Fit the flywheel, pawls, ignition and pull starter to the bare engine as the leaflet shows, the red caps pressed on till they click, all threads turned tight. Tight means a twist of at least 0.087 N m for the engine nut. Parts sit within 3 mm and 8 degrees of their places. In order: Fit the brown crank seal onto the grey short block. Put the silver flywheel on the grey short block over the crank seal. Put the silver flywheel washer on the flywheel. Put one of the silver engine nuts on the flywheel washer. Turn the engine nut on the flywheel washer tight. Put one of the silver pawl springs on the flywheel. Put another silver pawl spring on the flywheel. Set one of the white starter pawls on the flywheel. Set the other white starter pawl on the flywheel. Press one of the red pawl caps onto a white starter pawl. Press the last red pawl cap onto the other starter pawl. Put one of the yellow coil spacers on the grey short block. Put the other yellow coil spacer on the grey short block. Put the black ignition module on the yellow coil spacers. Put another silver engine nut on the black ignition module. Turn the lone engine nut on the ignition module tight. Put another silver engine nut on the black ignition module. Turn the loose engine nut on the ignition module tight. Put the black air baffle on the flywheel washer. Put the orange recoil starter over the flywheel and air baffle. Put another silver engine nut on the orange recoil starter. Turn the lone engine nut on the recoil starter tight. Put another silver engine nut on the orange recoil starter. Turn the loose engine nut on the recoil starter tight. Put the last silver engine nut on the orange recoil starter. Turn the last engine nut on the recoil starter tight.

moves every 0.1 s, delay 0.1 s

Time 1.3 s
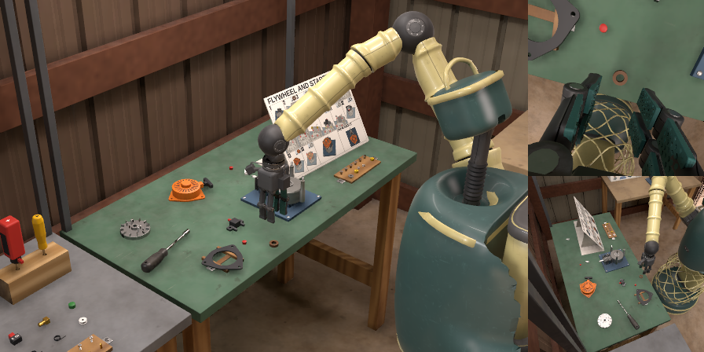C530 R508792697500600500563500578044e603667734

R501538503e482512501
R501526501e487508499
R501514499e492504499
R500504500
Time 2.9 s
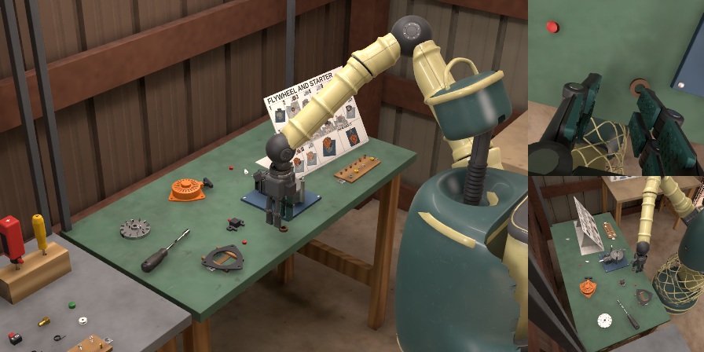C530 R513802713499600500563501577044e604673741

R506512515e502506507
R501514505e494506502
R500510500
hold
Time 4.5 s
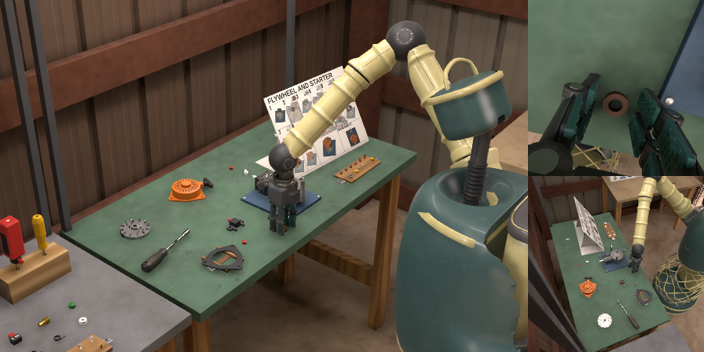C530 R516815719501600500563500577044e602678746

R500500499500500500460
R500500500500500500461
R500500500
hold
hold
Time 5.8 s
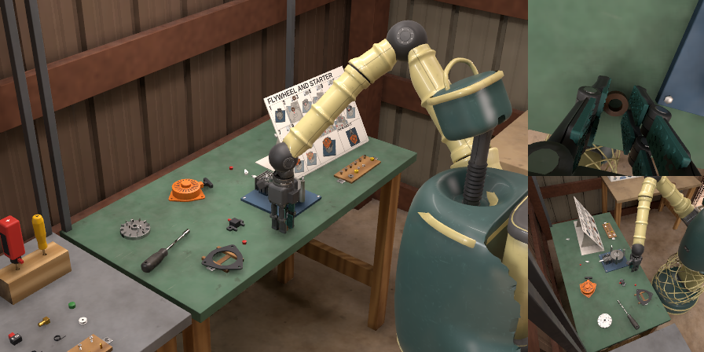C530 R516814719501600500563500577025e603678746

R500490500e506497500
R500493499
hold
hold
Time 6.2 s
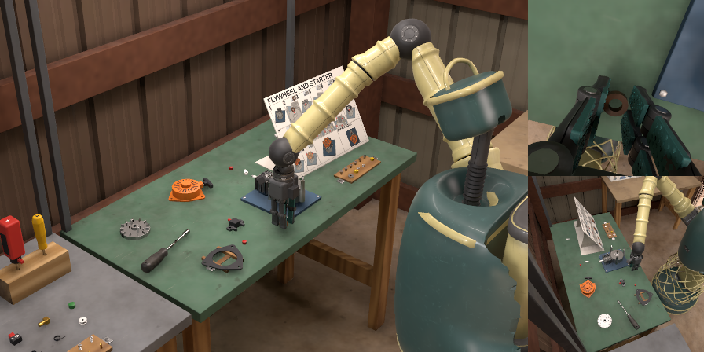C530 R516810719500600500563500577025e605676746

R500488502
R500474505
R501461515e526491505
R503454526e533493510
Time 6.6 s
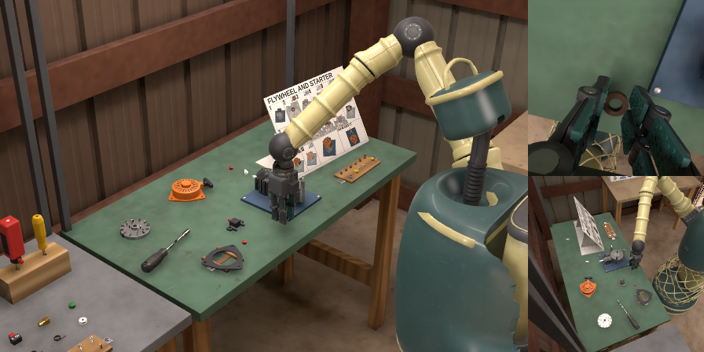C530 R516804720500600500563500577025e608674746

R504455540e535496514
R504460549e532501515
R504470555e528506516
R505480556e522509516
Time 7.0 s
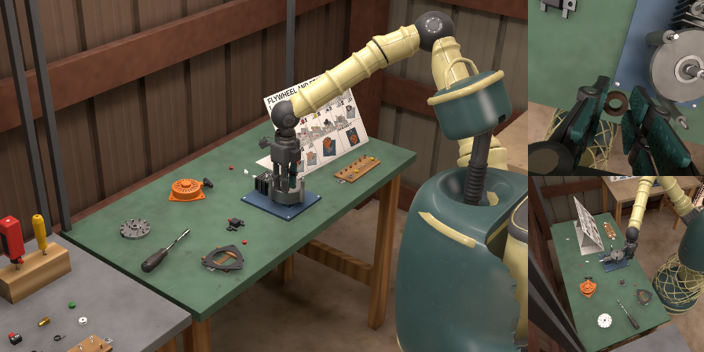C530 R517785736500600499563500578025e623673752

R504492549e514510515
R503503538e506510512
R501513521e499508508
R500518506e495506504
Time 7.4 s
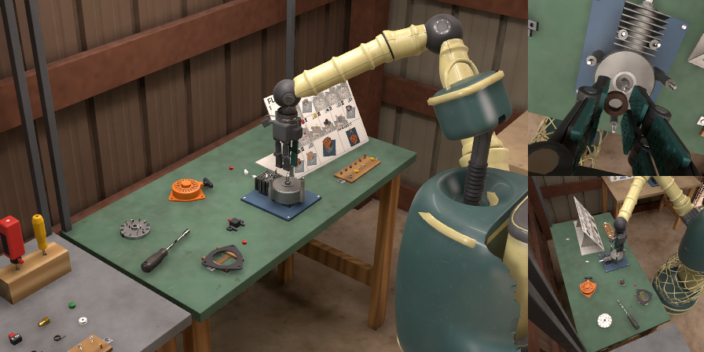C530 R519780757500600499563500577025e630677758

R500512500
hold
hold
hold
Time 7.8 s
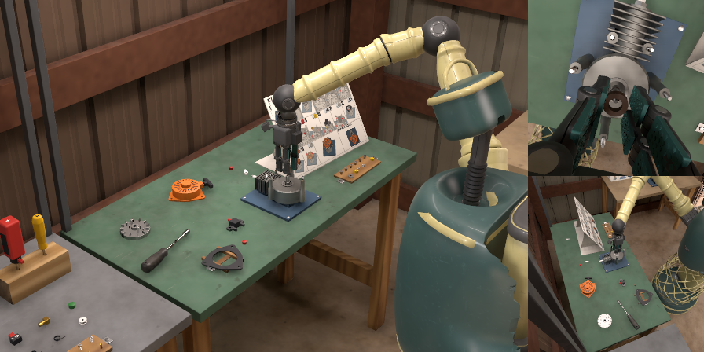C530 R519785759501600500563500577025e629679760

hold
R501501499
R502502499
R501502499
R500502500
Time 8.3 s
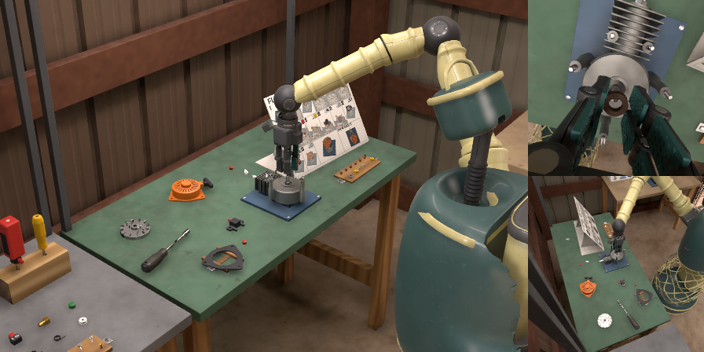C530 R520786759501600500563500577025e629679760

R500503500
R500503500
R500503499
R500504499
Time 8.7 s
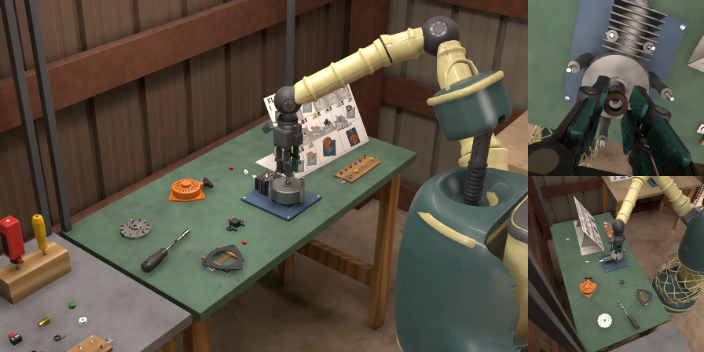C530 R520787759501600500563500577025e629679760

R500505500
R500505500
R500505500
R500505499
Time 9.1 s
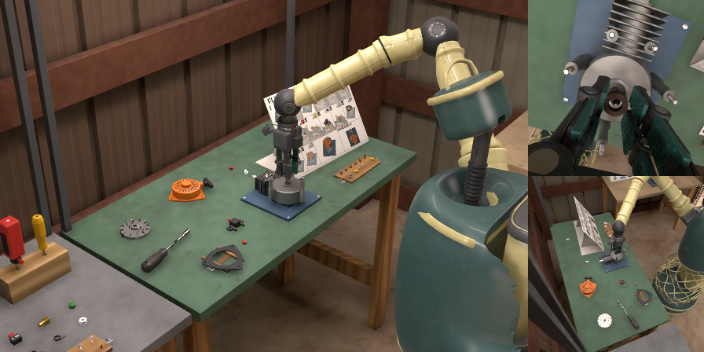C530 R520789759501600500563500577025e628680760

R500505499
R500505500
R500505500
R500505500
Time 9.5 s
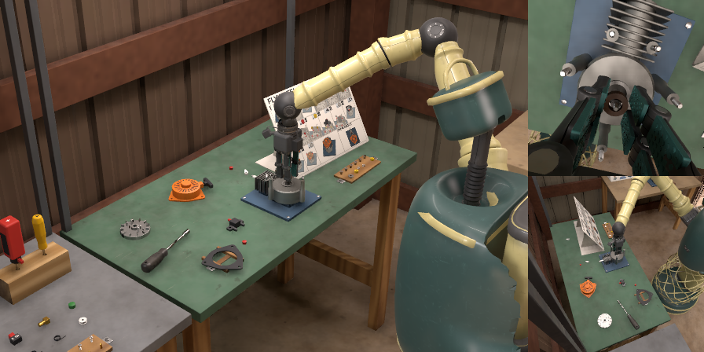C530 R520791759501600500563500577025e627680760

R500504500
R500504499
R500505499e500504504
R500505500
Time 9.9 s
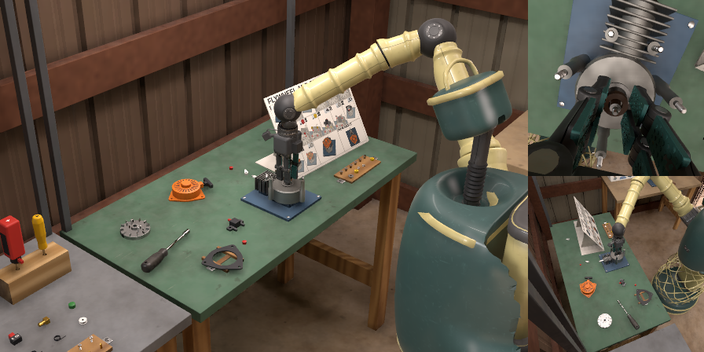C530 R520793759501600500563500577025e626681760

R500505500
R500505499
R499505499
R500504500
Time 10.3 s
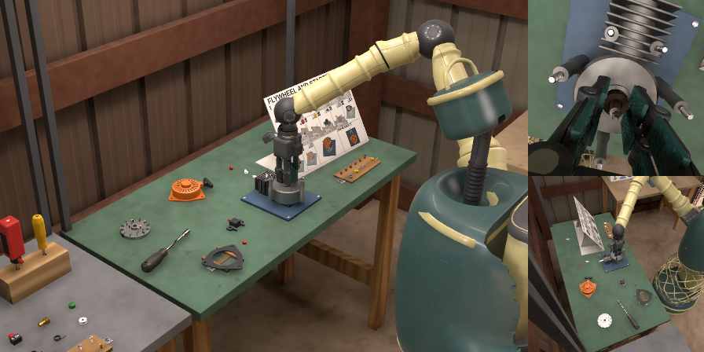C530 R520796759501600500563500577025e626682762

R500502500
R500501499500500501500
R500500499
hold
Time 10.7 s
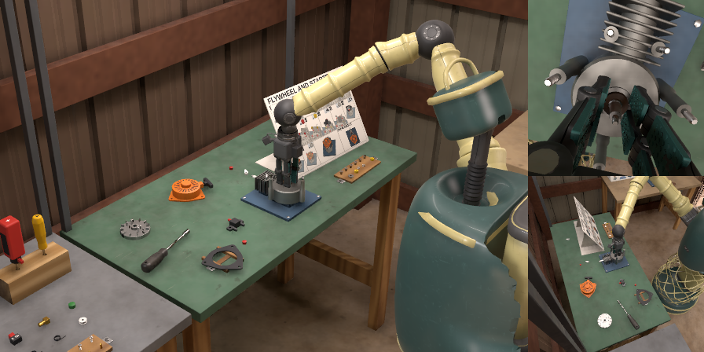C530 R520797759500600500563500577025e626682762

R500500500500500500510
R500500500500500500509
hold
hold
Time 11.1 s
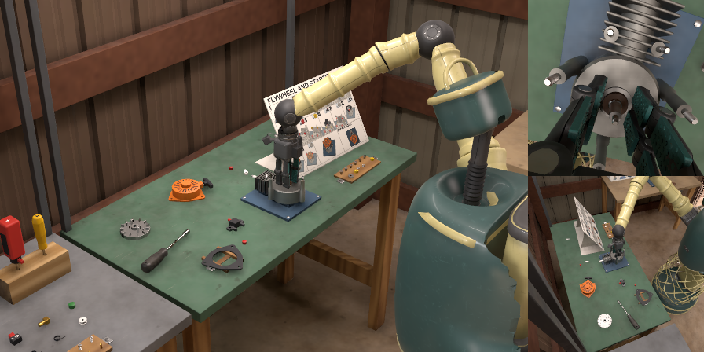C530 R520797759500600500563500577035e626682762

hold
hold
R500498499
R500490499
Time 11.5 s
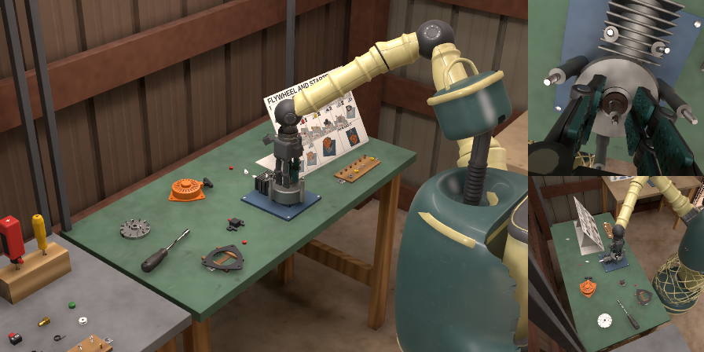C530 R520797759500600500563500577034e626682762

R499481499
R499469500e510491495
R499460500e512489494
R500460500e512489493
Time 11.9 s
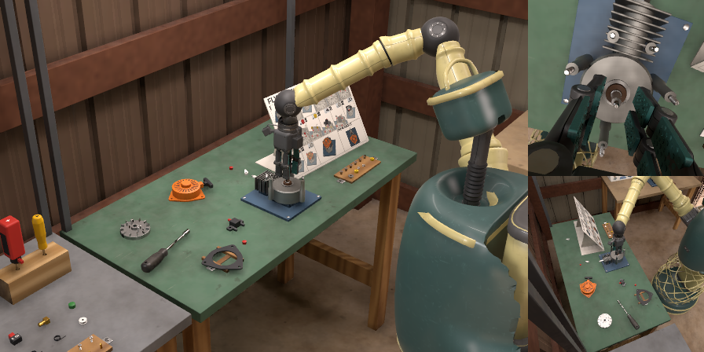C530 R519787759500600500563500577034e628680760

R500464500e509490493
R500474500e506493495
R500482500e504496497
R500492500
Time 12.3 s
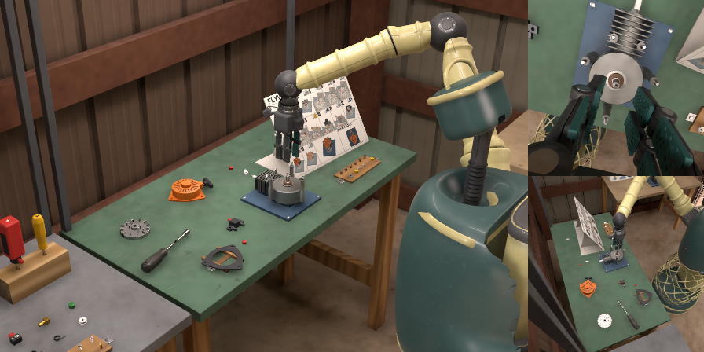C530 R520773759500600500563500577034e633675758

hold
hold
B501500501
B508500511
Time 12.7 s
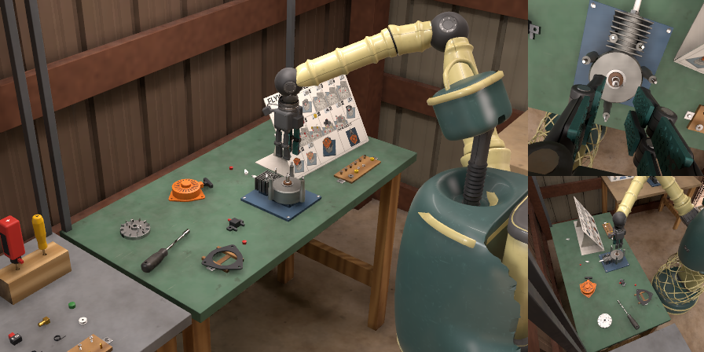C530 R520772759500600500563500577034e634675757

B519500528
R495502500 B529501543
R495502499500499499500 B535502552
B535502551
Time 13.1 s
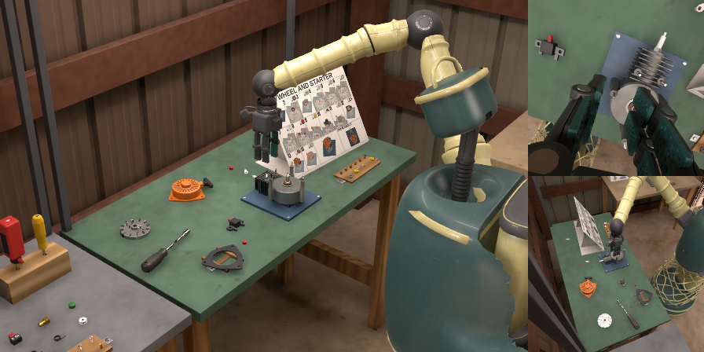C530 R498772753500600500555500583034e616675761

B529501540
B517501524
R503498500
R504497500
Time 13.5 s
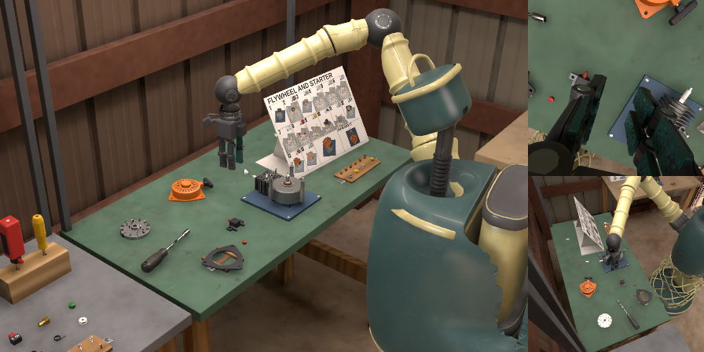C530 R476772744501600500546500589034e589675765

hold
hold
hold
hold
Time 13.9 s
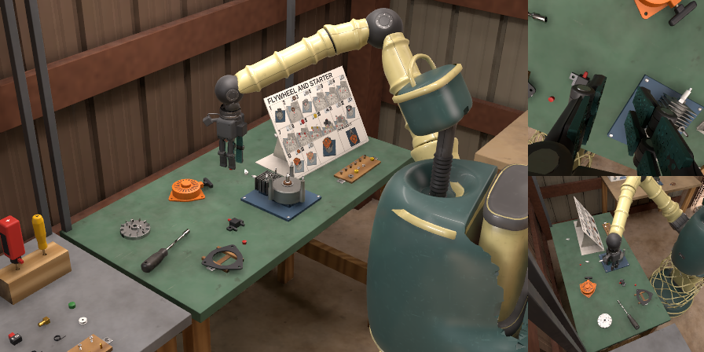C530 R476772744500600500546500589034e588675765

R492494496
R481491493500499500540
R465495487500497500540
R454501482500496500540e456510484
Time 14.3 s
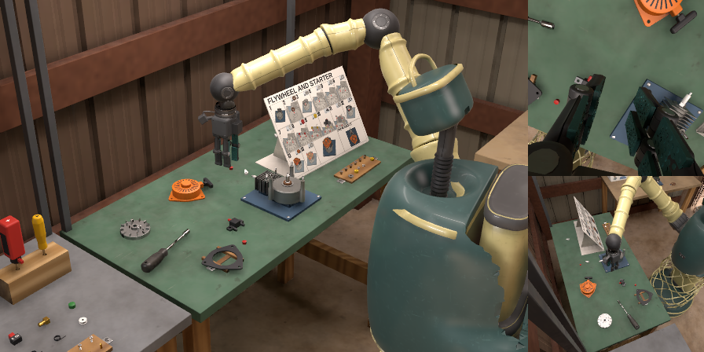C530 R471769742500600500545500589044e585675763

R446508479500495500540e449515482
R445513479500495500537e448519480
R445515478501494501500e448523479
R445517478501493501500
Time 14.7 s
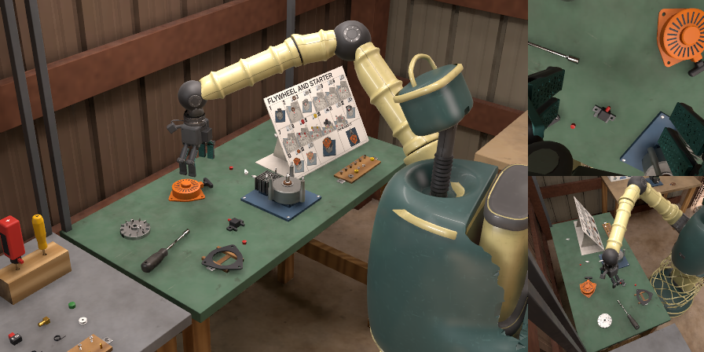C530 R448773733501600500538500593112e564681755

R445521479500493501500
R446523480500494501500
R447525480500494502500
R449527480500494502500e455539475
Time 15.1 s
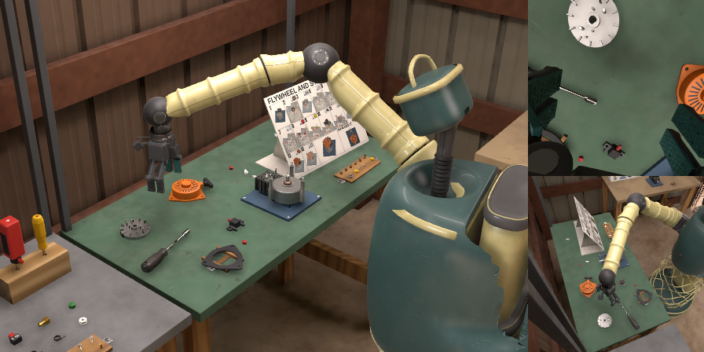C530 R424782724501600500528500596112e541694744

R451532481501494501500e457544474
R455536483501495501500
R465538486501496502500
R477537491501497502500
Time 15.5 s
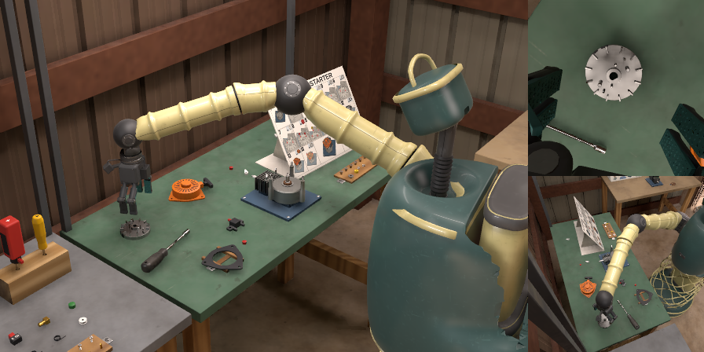C530 R404796715501600500520500598112e522713732

R489530496
R497522499
R500510501500500501500
hold
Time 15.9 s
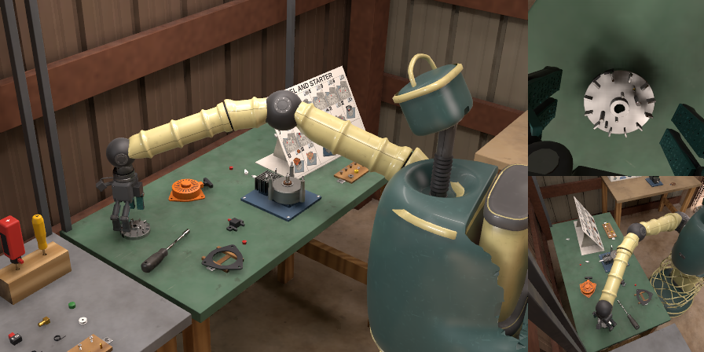C530 R399808714500600500518500598112e516723727

hold
R500500500
R500501500500501500500
R501503502500504500500
R501505503500508500500
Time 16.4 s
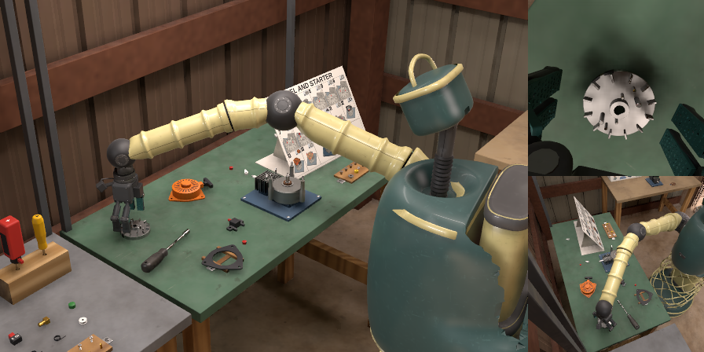C530 R399809714500600500519500598112e516723727

R501506504500510500500e501503503
R502506504500510500500e500503504
R502506504500510500500
R501506504500510500500
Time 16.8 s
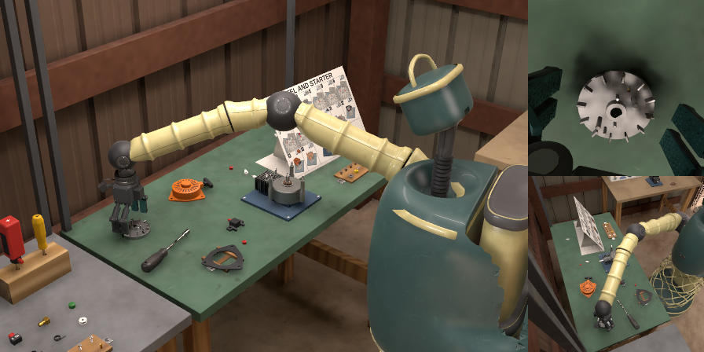C530 R400811715500600500532500595112e516724728

R500508502
R500509500
R500510500500500500500
R501509500
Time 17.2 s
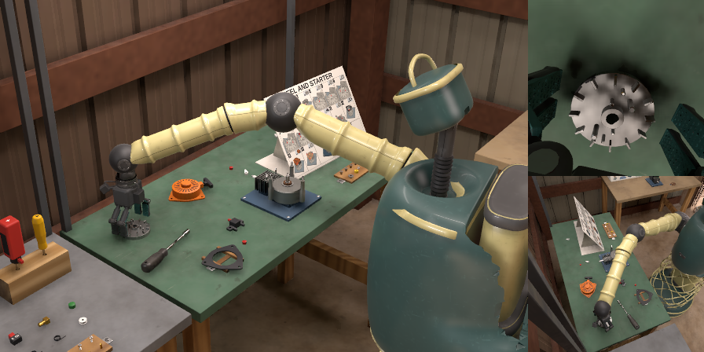C530 R400815716500600500540500592112e515725728

R500507500
hold
R500501499
R501500499500500500460
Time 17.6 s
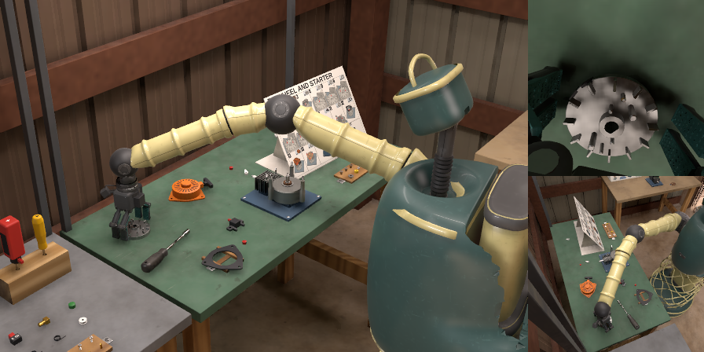C530 R400818716500600500540500591112e515727728

R501500500500500500460
R500500500500500500460
R500500500500500500460
R500501500500500500490
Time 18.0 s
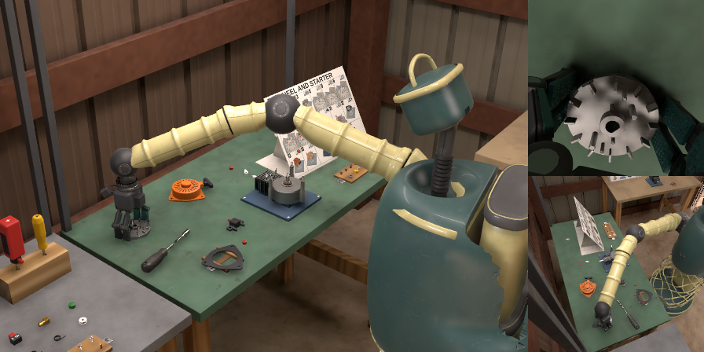C530 R400818716500600500540500591091e515727728

R500500500500500500490
R500500500500500500490
hold
hold
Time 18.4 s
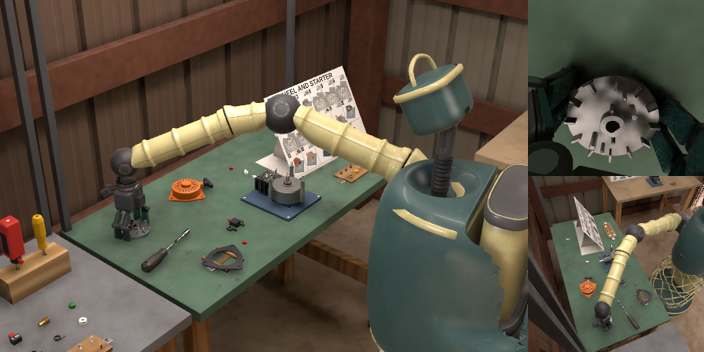C530 R400818716500600500540500591091e515727728

R500499500
R500498500
R500493500
R500487500
R500484499
R500484499
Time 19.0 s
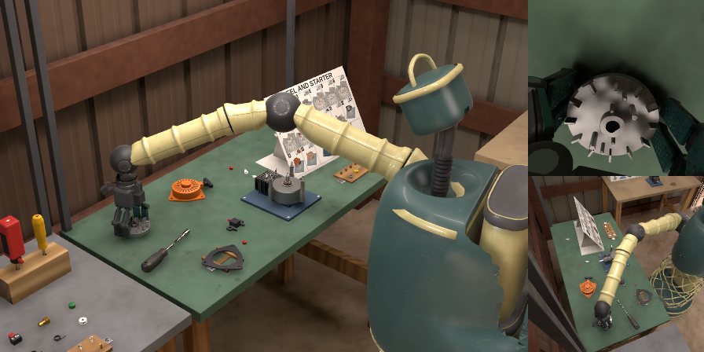C530 R400814716500600500540500591091e515725728

R500490500
hold
hold
hold
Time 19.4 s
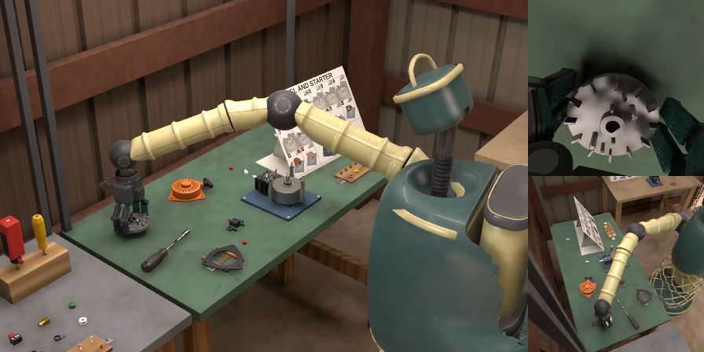C530 R400811716500600500540500592091e516723728

hold
hold
R500498499
hold
R500498499
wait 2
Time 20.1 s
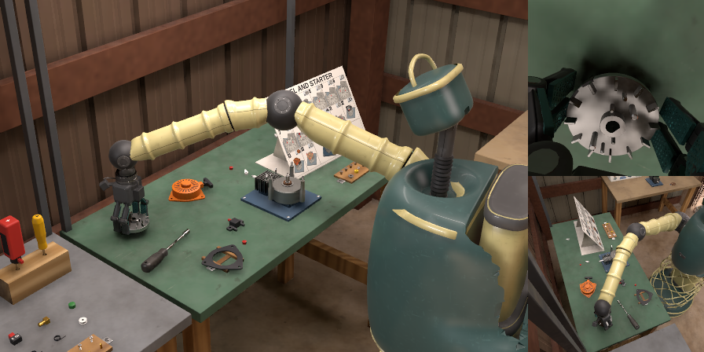C530 R400811716500600500540500591091e516723728

R505489502500502500500e505493505
R513479504500504500500e511482511
R527471510500507500500
R539470514500510500500
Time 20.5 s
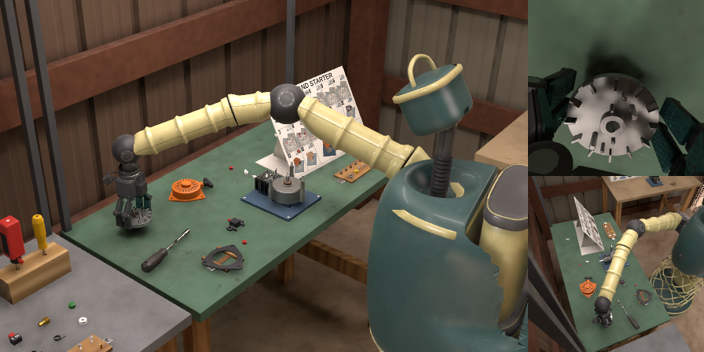C530 R404806718500600500544500590091e518719730

R549472518500513499500
R553476518500515499500e543457527
R556479520499516499500e545460526
R557481521499517499500e546461521
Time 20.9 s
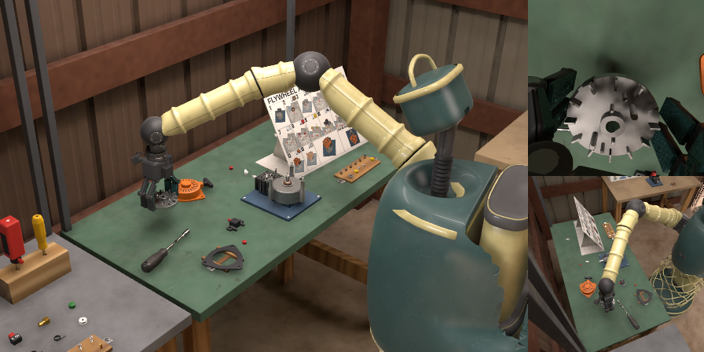C530 R425795725499600501562500579091e535699741

R557482521499519498500e547464518
R557484520500520498500e547466515
R558485521500520499500e548468512
R559486521500521499500e549470510
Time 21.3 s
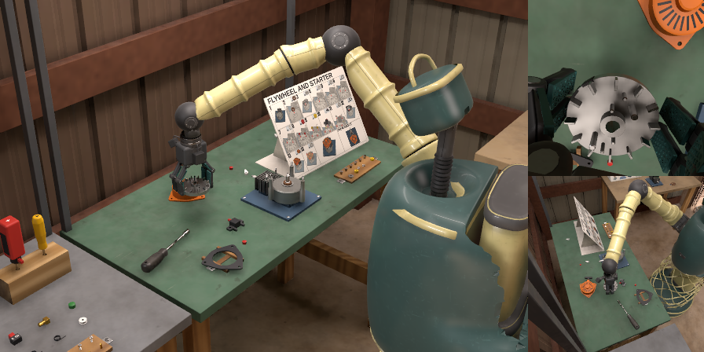C530 R450788735499600500581501558091e556683750

R559487520500521499500
R558489520500520499500
R558490521500519498500e549478505
R558490521499519498500e550481505
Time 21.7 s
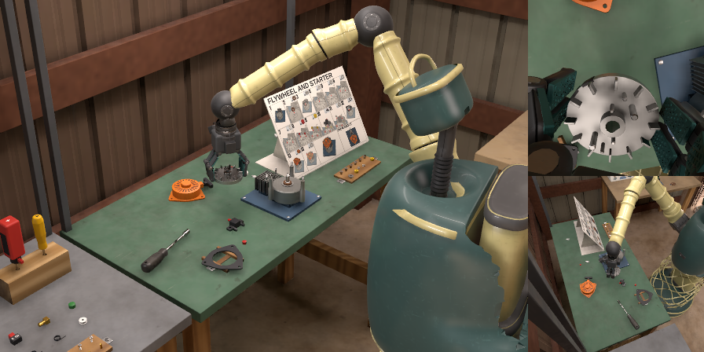C530 R475783744499600500595501531091e579669753

R558492521499518499500e551482503
R558494520500517499500e551484501
R558496520500516499500e550487500
R556498520500514499500e548490500
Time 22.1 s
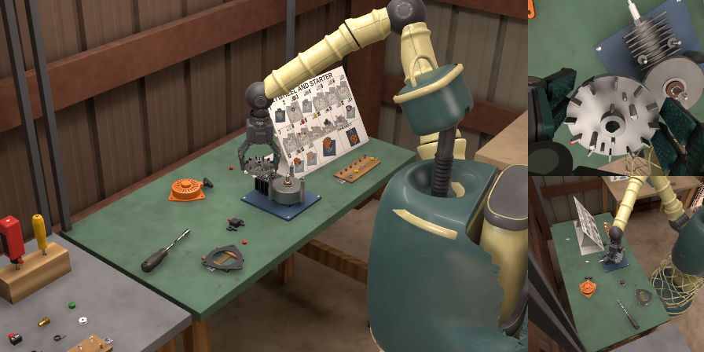C530 R500780753499600500600501504091e602662755

R549504517500510499500e539494501
R538511513500507498500e526498501
R521515508501505498500e508501502
R507516503e496502502
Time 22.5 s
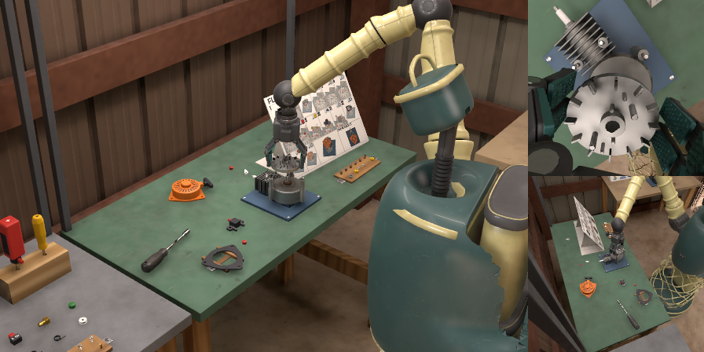C530 R519784760500600499600500490091e619659756

R500510500e493501501
Re498500500
hold
hold
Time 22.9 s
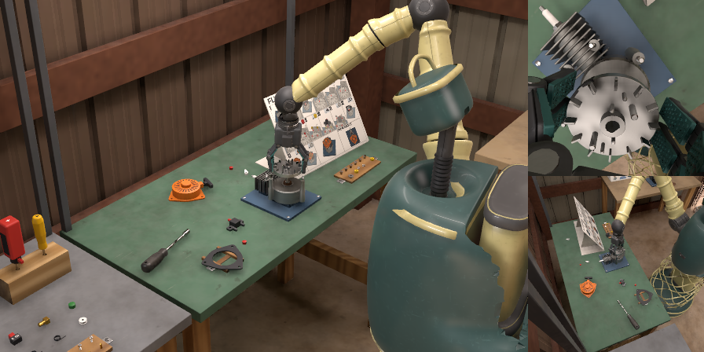C530 R520787761500600500599500489091e618660756

R500499500
hold
R499499500
R500499501
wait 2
